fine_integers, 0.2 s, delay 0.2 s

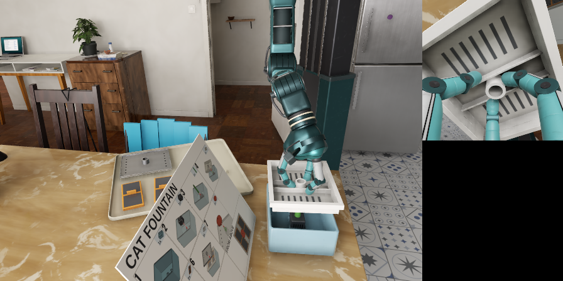R 249 466 147, -1 2 -100, 12 -99 -2, 34, tips 0 -26 152, 19 11 151, -24 14 152. Base. Camera 614 988 592, -22 -86 -46, -96 28 -6
24903,46561,14672,-31191,-1861,202,3383,0,-2577,15171,1946,1123,15129,-2373,1370,15165,0,0,0

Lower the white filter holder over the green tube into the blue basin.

24875,46559,13790,-31186,-1866,181,1875,0,-1231,14607,535,417,14495,-478,373,14269,0,0,4
